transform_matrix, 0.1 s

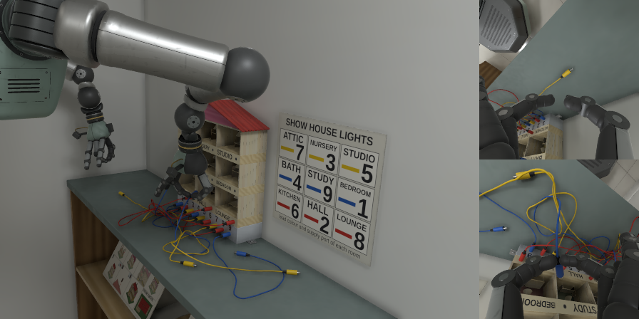R 447 -118 141, 12 15 -98, -48 87 7, 2, tips 0 -12 129, 23 90 139, 0 8 130, -23 90 138. L 427 387 130, 16 -20 -97, 75 66 -1, 12, tips 0 16 129, 23 -102 129, 0 -14 131, -23 -103 129. Base. Camera -169 -1054 542, 62 74 -25, 77 -63 4
right matrix: -0.867 -0.483 0.121 0.447 -0.465 0.873 0.149 -0.118 -0.178 0.073 -0.981 0.141; gripper: 0.002; thumb: 0.000 -0.012 0.129; index: 0.023 0.090 0.139; middle: 0.000 0.008 0.130; ring: -0.023 0.090 0.138
left matrix: -0.636 0.754 0.164 0.427 0.726 0.656 -0.205 0.387 -0.262 -0.011 -0.965 0.130; gripper: 0.012; thumb: 0.000 0.016 0.129; index: 0.023 -0.102 0.129; middle: 0.000 -0.014 0.131; ring: -0.023 -0.103 0.129
base: 0.000 0.000 0.000

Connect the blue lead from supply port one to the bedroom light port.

right matrix: -0.970 -0.196 0.143 0.471 -0.182 0.977 0.109 -0.142 -0.161 0.080 -0.984 0.140; gripper: 0.000; thumb: 0.000 -0.010 0.128; index: 0.023 0.089 0.139; middle: 0.000 0.005 0.129; ring: -0.023 0.089 0.139
left matrix: -0.636 0.754 0.164 0.427 0.726 0.656 -0.205 0.388 -0.262 -0.011 -0.965 0.130; middle: 0.000 -0.013 0.131; ring: -0.023 -0.102 0.129
